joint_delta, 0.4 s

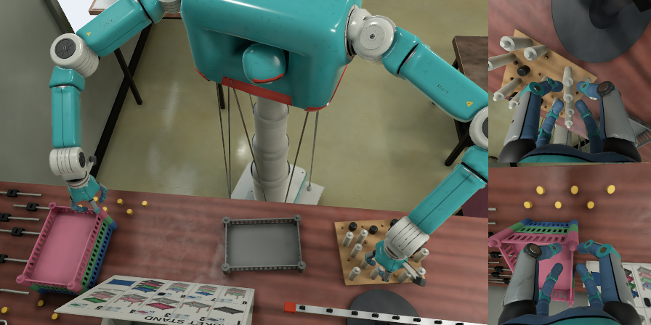R joints 61 49 -76 69 77 -66 -30, 555 -346 174, 11 -4 -99, 45 89 2, 35, tips 0 -24 123, 24 0 123, 0 24 123, -24 0 123. L joints 47 79 -85 94 -96 50 40, 372 486 132, 0 -1 -100, 98 21 0, 31, tips 0 23 123, 22 0 123, 0 -22 123, -22 0 123. Torso joints 603. Base. Camera 788 326 1168, -46 -27 -85, -42 91 -6

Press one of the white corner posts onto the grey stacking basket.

R500501500502499500502501t500500500i500500500m500500500r500500500 L496495499494496495499501t500500500i501500500m500499500r499500500
